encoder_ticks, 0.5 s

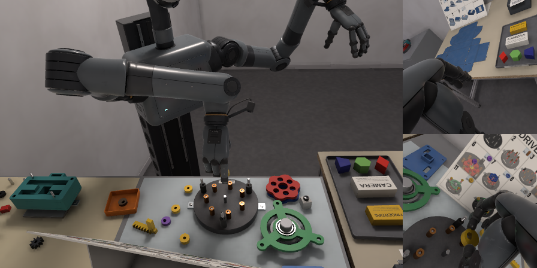R joints 116 55 -101 114 -97 88 -58, 474 -84 128, 0 0 -100, 72 -69 0, 11, tips 17 28 107, 26 65 108, 6 45 63, -13 42 57. L joints -1 64 56 123 80 -113 11, 370 504 280, 0 0 -100, -100 0 0, 96, tips 17 13 122, 29 -106 123, 6 -107 125, -18 -107 121. Torso joints 588. Base. Camera 935 -371 663, -72 37 -58, 53 84 -12
3373,2677,895,3340,948,3054,1386,11,17,28,107,26,65,108,6,45,63,-13,42,57,2036,2771,2687,3450,2960,760,2176,96,17,13,122,29,-106,123,6,-107,125,-18,-107,121,588,0,0,2048

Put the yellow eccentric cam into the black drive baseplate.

3328,2631,859,3334,905,3051,1433,0,18,34,105,26,58,106,6,45,63,-13,42,58,2035,2771,2687,3450,2961,760,2176,96,17,13,122,29,-106,123,6,-107,125,-18,-107,121,588,0,0,2048
